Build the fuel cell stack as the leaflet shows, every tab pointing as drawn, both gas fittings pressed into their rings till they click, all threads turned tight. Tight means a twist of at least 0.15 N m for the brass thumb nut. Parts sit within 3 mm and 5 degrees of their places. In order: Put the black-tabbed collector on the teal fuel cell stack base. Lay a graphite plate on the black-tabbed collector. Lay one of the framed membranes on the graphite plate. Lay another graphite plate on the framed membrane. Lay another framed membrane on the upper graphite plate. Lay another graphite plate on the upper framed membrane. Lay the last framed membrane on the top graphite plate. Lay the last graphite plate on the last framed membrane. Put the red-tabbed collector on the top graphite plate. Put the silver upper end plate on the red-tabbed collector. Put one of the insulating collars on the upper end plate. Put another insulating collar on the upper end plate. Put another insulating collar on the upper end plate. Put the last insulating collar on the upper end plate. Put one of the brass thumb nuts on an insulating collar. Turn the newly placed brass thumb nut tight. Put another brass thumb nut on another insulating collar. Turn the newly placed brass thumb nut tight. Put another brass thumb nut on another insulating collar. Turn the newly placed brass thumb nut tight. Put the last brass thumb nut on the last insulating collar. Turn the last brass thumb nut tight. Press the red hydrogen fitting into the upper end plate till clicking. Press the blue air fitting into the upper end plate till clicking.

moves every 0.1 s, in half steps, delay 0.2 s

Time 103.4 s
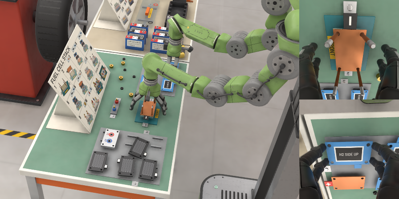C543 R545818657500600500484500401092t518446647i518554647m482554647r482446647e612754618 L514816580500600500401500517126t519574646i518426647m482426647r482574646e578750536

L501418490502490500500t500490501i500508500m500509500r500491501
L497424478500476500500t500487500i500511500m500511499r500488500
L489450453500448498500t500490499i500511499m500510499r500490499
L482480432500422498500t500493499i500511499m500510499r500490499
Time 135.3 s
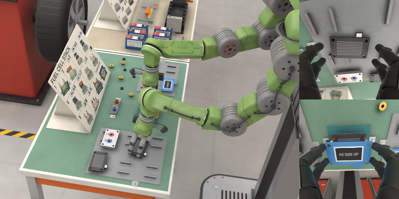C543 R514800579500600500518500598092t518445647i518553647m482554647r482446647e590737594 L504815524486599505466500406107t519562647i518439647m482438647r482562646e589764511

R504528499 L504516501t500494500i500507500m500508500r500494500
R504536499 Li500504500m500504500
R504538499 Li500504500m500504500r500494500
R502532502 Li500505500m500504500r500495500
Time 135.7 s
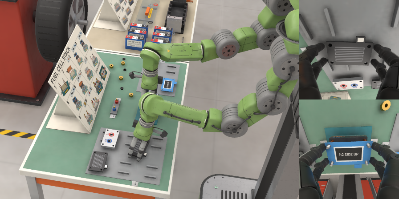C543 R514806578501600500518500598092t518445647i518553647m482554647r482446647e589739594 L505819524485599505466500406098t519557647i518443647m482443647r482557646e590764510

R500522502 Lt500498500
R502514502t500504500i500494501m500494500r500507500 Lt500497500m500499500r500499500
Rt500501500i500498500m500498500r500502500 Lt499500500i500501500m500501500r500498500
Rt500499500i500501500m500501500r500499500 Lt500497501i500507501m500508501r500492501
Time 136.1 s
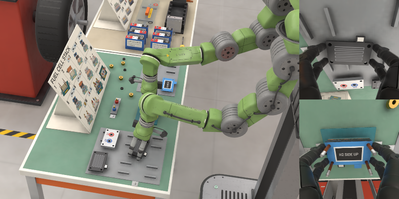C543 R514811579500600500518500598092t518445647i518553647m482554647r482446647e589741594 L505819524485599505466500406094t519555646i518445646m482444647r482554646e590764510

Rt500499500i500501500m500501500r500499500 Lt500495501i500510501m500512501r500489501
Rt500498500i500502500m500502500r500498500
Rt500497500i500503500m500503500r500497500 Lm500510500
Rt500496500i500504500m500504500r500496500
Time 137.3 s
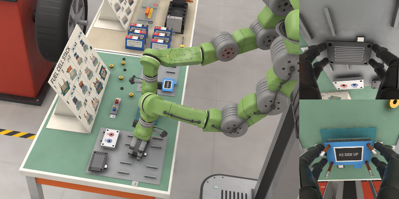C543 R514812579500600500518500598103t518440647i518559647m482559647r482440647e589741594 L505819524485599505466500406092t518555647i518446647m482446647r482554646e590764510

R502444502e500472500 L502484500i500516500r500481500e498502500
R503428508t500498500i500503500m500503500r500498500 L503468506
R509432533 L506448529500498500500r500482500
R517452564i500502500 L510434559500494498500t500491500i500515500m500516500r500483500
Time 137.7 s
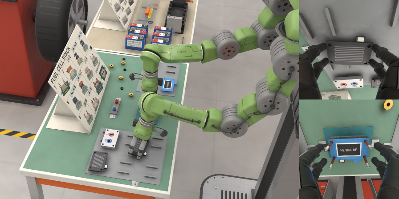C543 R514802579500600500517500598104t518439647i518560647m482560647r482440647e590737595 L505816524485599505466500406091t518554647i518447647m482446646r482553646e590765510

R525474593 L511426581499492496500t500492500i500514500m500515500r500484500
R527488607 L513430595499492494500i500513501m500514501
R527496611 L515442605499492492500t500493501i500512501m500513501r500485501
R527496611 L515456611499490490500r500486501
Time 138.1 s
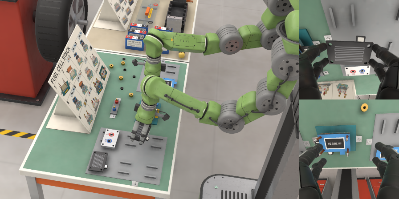C543 R518795598500600500518501598108t518438647i518562647m482562647r482439647e595735601 L507801541487599504471500404091t518554647i518447647m482446647r482553646e587761516

R527494609 L518474613499488490500
R527494609 L518488615499488490500t500491500i500514500m500515500r500483500
R527494607 L517496611499490490500t500490500i500516500m500516500r500481500
R527494607 L516496601499492492500m500517500
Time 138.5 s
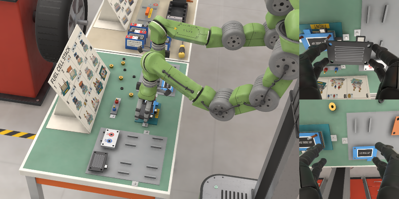C543 R523794618500600499518501598108t518438647i518562647m482562647r482439647e600735608 L510797562493600502478500402091t518554647i518447647m482446647r482554647e580756527

R526494601 L512496575499494492500
R525494591 L509496549499496492500t500491500i500515500m500516500r500482500
R519494566 L503496522r500483500
R511496539 L503498504
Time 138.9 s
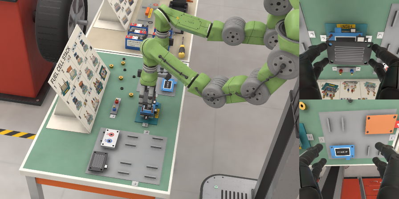C543 R528794639500600499517501598108t518438647i518562647m482562647r482439647e602734615 L512797578499600499483499401091t518554647i518447647m482446647r482553647e575750536

R506496515 Li500514500m500515500
Lt500492500r500484500
Li500513500m500514500
hold
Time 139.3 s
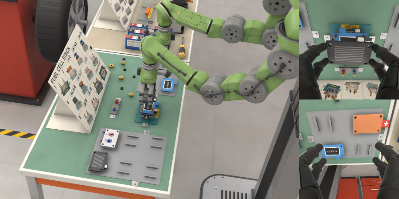C543 R529793644500600500518500598108t518438647i518562647m482562647r482439647e602734617 L512797579500600500483500401091t518554647i518447647m482446647r482553647e575750537

hold
Li499512500r499485500
Lt500493501m499513501
R501498496
Lr499486501
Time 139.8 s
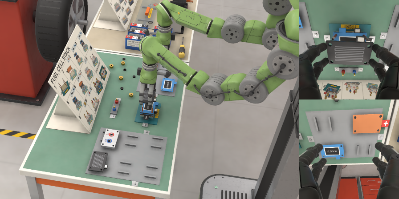C543 R529793645500600500518500598108t518438647i518562647m482562647r482439647e602734617 L512797579500600500483500401091t518554647i518447647m482446647r482553647e575750537

Lt500492500r499485500
Lt500491500i499514500m499515500r499483500
Lt500490500i499515500m499516500r499482500
L506502497500498500500m499516500r499482500
R502498498 L511510494500496500500t500491500m499516500r499483500
L513516494500496500500
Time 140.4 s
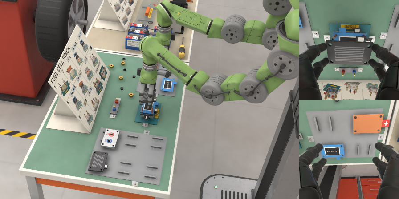C543 R529793644500600500518500598108t518438647i518562647m482562647r482439647e602734617 L512797579500600500483500401091t518554647i518447647m482446647r482553647e575750536

L509516495t500492500i499514500m499515500r499484500
L504520497
L502530498i499512500m499513500r499485500
L502536498t500493501i499512501m499513501r499485500
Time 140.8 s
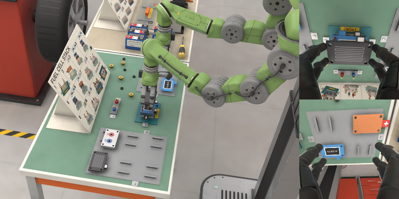C543 R529793644500600500518500598108t518438647i518562647m482562647r482439647e602734617 L514800578500600500485500401091t518554647i518447647m482447647r482553647e577752536

L502538498i499512501m499513501r499486500
L502534498i499512501m499513501
L504522497t500492500i499514500m499515500r499484500
L502510498t500496500i500507500m500507500r500492500
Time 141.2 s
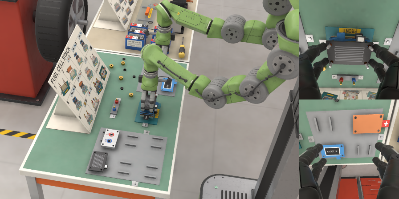C543 R529793644500600500518500598108t518438647i518562647m482562647r482439647e602734617 L514808579500600500485500401092t518554647i518447647m482446647r482553647e577754535

Lt500500499i500499500m500499500r500499500
Lt500501500r500501500
Lt500501500i500498500m500498500r500501500
Lt500502500i500498500m500498500r500502500
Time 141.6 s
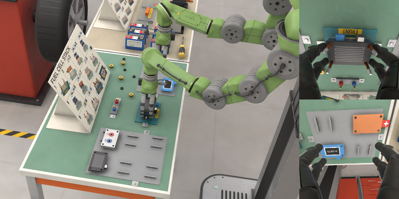C543 R529793644500600500518500598108t518438647i518562647m482562647r482439647e602734617 L514810578500600500485500401094t518555646i518446647m482445647r482554646e578754535

Lt500503500i500497500m500497500r500503500
Lt500504500i500496500m500496500r500504500
Lm500497500
hold
Li500499500r500501500
hold
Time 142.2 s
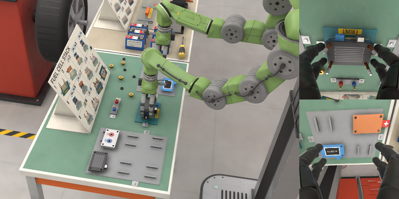C543 R529793644500600500518500598108t518438647i518562647m482562647r482439647e602734617 L514810578500600500485500401104t518560647i518441647m482440647r482559646e578754535

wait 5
L503498495
hold
hold
hold
L502488498
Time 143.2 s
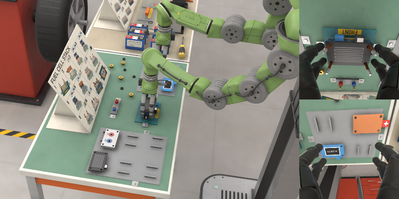C543 R529793644500600500518500598108t518438647i518562647m482562647r482439647e602734617 L514810578500600500485500401104t518560647i518440647m482440647r482559646e578754535

L502474498
L502452498
L502438498t500502500i500498500m500498500r500502500
L502442500
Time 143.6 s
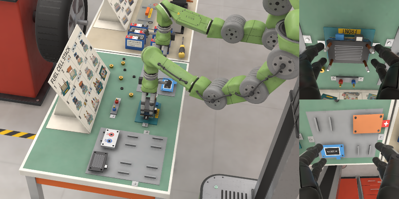C543 R529793644500600500518500598108t518438647i518562647m482562647r482439647e602734617 L514805578500600500485500401104t518560647i518440647m482440647r482560646e578753535

L502460498i500498500r500502500
L502480498
hold
hold
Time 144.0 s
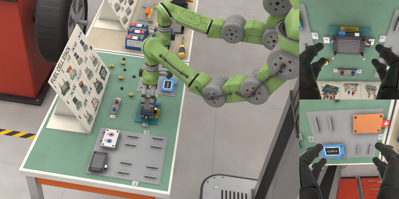C543 R529793644500600500518500598108t518438647i518562647m482562647r482439647e602734617 L514797578500600500485500401108t518562647i518439647m482439647r482561647e577751536

B501500500
B507499500
B518497499
B531494499
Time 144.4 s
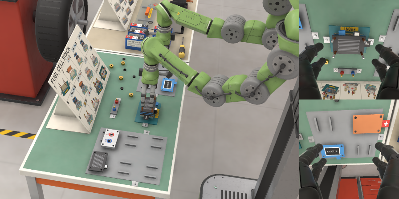C543 R529793644500600500518500598108t518438647i518562647m482562647r482439647e601734617 L514796578500600500485500401108t518562647i518438647m482439647r482562647e576751536

B539492499
B542492499
B539493498
B531495498
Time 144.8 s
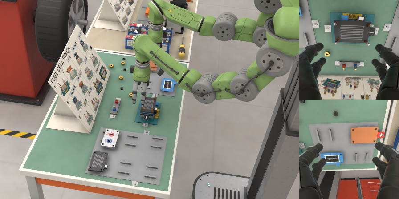C543 R513794651501600500518500598108t518438647i518562647m482562647r482439647e587734622 L497797585500600500485500401108t518562647i518438647m482439647r482562647e562751541

B518497499
hold
hold
hold
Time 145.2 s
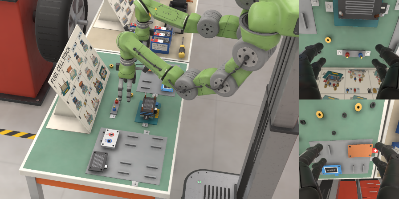C543 R506794653501600500518500598108t518438647i518562647m482562647r482439647e580734625 L490797587501600500485500401108t518562647i518438647m482439647r482562647e554751544

hold
hold
hold
hold
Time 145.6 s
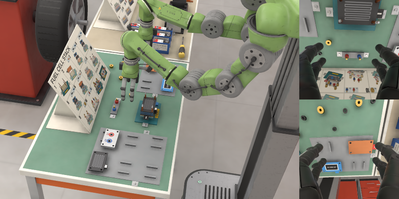C543 R508793653500600500518500598108t518438647i518562647m482562647r482439647e579734625 L492797587500600500485500401108t518562647i518438647m482439647r482562647e554751544

hold
hold
hold
R506498483 L498498484
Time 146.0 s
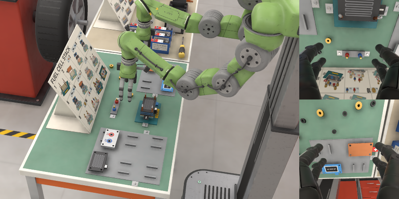C543 R507793653500600500518500598108t518438647i518562647m482562647r482439647e580734625 L492797587500600500485500401108t518562647i518438647m482439647r482562647e554751544

R505500465 L489500467
R511500434500498500500 L480504440
R520500410e534520467 L474506415
R537508402e546530465 L471510395
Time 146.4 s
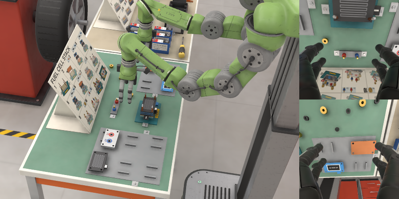C543 R508793647500600500518500598108t518438647i518562647m482562647r482439647e582735622 L489797581500600500485500401108t518562647i518438647m482439647r482562647e554752541

R554518410500498500500e558542468 L471512389e496506474
R578536437e575540475 L468514387
R594550463e590536479 L467516390e494500475
R598556480 L467516390500498500500e490502457
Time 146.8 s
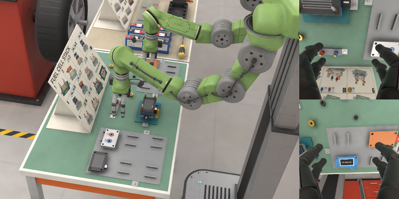C543 R518797629499600501517499599108t518438647i518562647m482562647r482439647e595742615 L483800559500600500485500401108t518562647i518438647m482439647r482562647e553754532

R591550483498498500500e551512491 L467514392e486502458
R569540486e565510489 L467516390e491500477
R545524490 L467516390
R523512493 L467514390
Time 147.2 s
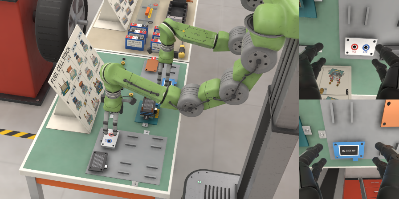C543 R536807625499600500516500599108t518438647i518562647m482562647r482439647e612746612 L476803537501600501485501401108t518562647i518438647m482439647r482562647e550754523

L467514390
L468514397
L471512407
L480508430
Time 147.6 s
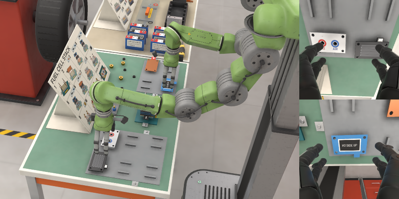C543 R539809624499600500516500599108t518438647i518562647m482562647r482439647e615747611 L468807515501600501485501401108t518562647i518438647m482439647r482562647e545752514

L488504455498498502500
L497502478
hold
hold
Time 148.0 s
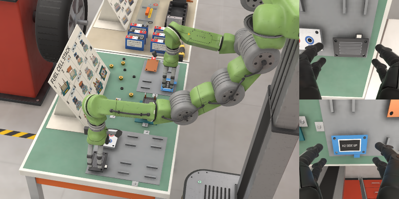C543 R539809624499600500516500599108t518438647i518562647m482562647r482439647e615746611 L465808504500600501486501401108t518562647i518438647m482439647r482562647e542750510

R502500502
hold
hold
R502500502 L500498502
hold
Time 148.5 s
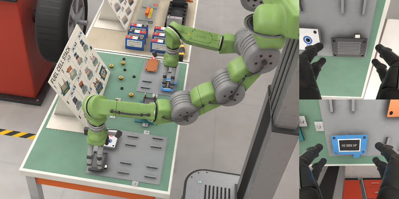C543 R539809625499600500516500599108t518438647i518562647m482562647r482439647e615747612 L465808504500600500486500401108t518562647i518438647m482439647r482562647e542750510

hold
L502498502
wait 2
R500510502 L502510502
R498524502500500498500 L502524502
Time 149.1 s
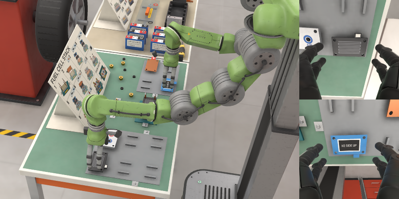C543 R539809625499600500516500599108t518438647i518562647m482562647r482439647e615747612 L465808504500600500486500401108t518562647i518438647m482439647r482562647e542750510

R496536503 L500536502
R496540501 L498538500
R500538500 L500536500
R502530500 L504530499
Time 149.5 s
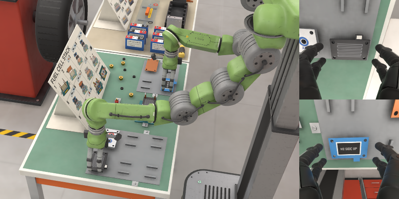C543 R538815625501600500516500599108t518438647i518562647m482562647r482439647e613749612 L464815505500600500486500401108t518562647i518438647m482439647r482562647e541750510

R502514500 L504514499
R502504502
R504500501
Rt500504500i500498500m500498500r500502500 Lt500496500i500502500m500502500r500497500
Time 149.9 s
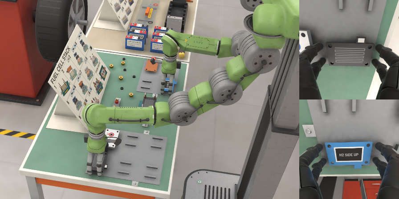C543 R538819625500600500516500599108t518438647i518562647m482562647r482439647e613750612 L465819504500600500486500401108t518562647i518438647m482439647r482562647e541751510

Rt500506500i500492500m500493500r500507500 Lt500493500i500508500m500508500r500495500
Ri500496500m500491500r500504500 Li500504500m500504500r500495500
Ri500496500m500496500r500504500 Lt500497500i500504500m500504500r500495500
Rt500501500i500496500m500496500r500504500 Li500504500m500504500r500495500
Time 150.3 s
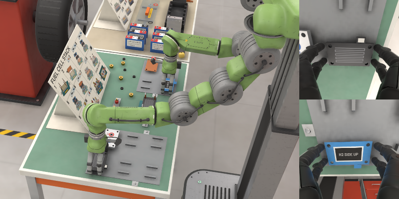C543 R538820625500600500516500599097t518443647i518557647m482556647r482443647e614750612 L464819504500600500486500401097t518556647i518444647m482444647r482557647e541751510

Rt500501500 Lt500499500
Rt500503500i500497500m500501500r500499500 Lt500497500m500499500r500499500
Rt500501500i500499500m500499500r500501500 Lt500500501m500502500r500497500
Rt500503500i500493500m500493500r500507500 Lt500496501i500508501m500508501r500491501
Rt500505501i500490501m500490501r500511501 Lt500495501i500510501m500511501r500489501
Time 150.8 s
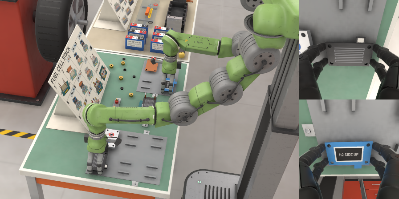C543 R538820625500600500516500599094t518445647i518555647m482555647r482444647e614750612 L464819504500600500486500401094t518555647i518445647m482445647r482555646e541751510

Rr500509501 Lt500495500
Lm500509500
Rt500505500m500492500
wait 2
R502496500
R502494500
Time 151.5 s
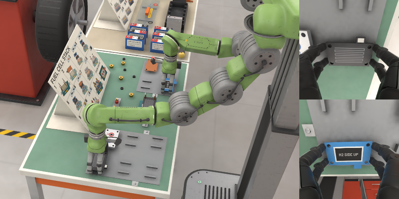C543 R538820625500600500516500599092t518445647i518553647m482553647r482445647e614750612 L464819504500600500486500401092t518555647i518447647m482447647r482554647e541751510

R502494500
R502494500
hold
hold
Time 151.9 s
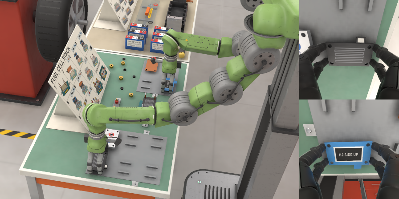C543 R538819625500600500516500599092t518445647i518553647m482553647r482445647e614750612 L464819504500600500486500401092t518555647i518447647m482447647r482554647e541751510

hold
R502486502
R499470496
R491450477502500502500
R482436454
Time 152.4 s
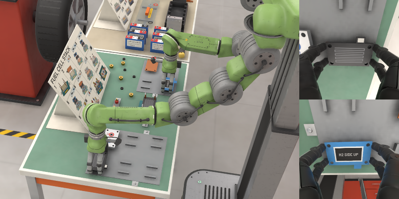C543 R538817625500600500516500599092t518445647i518553647m482553647r482445647e614749612 L464819504500600500486500401092t518555647i518447647m482447647r482554647e541751510

R471428437500500500500
R465430424
R462444414
R459460407
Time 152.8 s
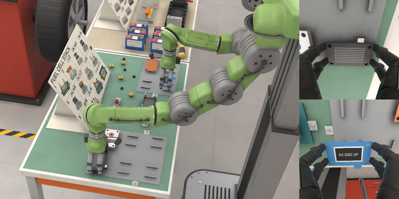C543 R533804615500600501516499599092t518445647i518553647m482553647r482445647e609745612 L465819504500600500486500401092t518555647i518447647m482447647r482554647e541751510

R454478401
R454490399
R456496403498502500500
R462498412
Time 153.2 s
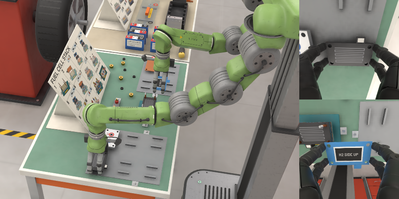C543 R523797593500600501516499599092t518445647i518553647m482553647r482445647e598744609 L464819504500600500486500401092t518555647i518447647m482447647r482554647e542751510

R473498435
R482498460
R494498483
hold
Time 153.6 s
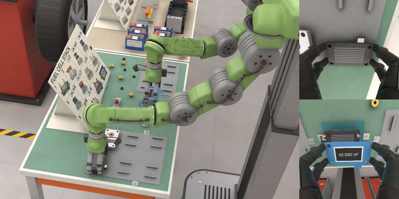C543 R517797580500600501517499599092t518445647i518553647m482553647r482445647e589744604 L464819504500600500486500401092t518555647i518447647m482447647r482554647e542751510

R502500502 L502498502
hold
R500502502
R496510503
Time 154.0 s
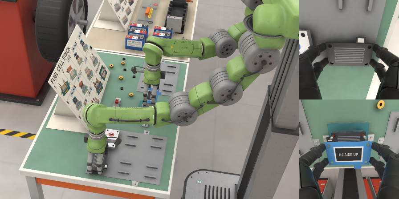C543 R516797578500600500517500599092t518445647i518553647m482553647r482445647e588744603 L464819504500600500486500401092t518555647i518447647m482447647r482554647e541751510

R492516503498500500500
R492520503
R494522503
R498524502
